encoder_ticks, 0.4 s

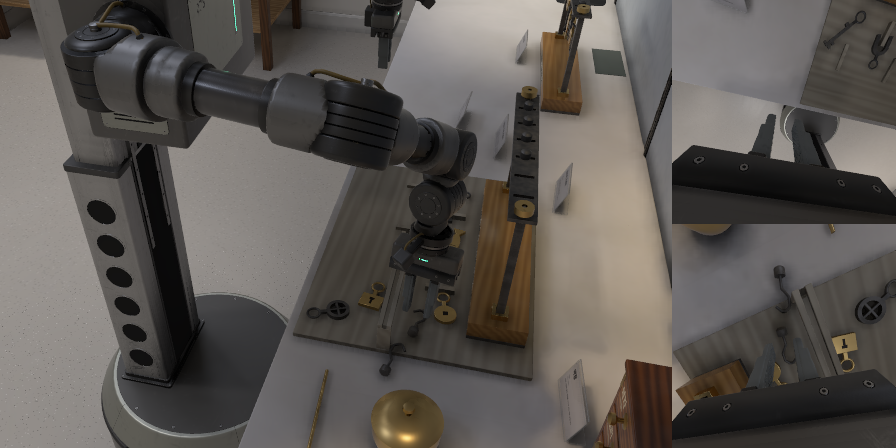R joints 93 15 -126 85 -67 4 81, 538 -224 805, -4 -20 -98, -98 19 0, 26. L joints 125 50 -127 139 -68 8 -8, 375 329 982, 0 0 -100, -1 -100 0, 24. Torso joints 726. Base. Camera 578 -1038 1647, -17 75 -64, 97 23 1
3104,2214,620,3016,1281,2094,2975,26,3475,2622,603,3625,1271,2141,1958,24,726,0,0,2048

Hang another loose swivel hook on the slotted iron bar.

3090,2217,611,3007,1294,2082,2951,26,3475,2621,603,3625,1271,2142,1959,24,726,0,0,2048
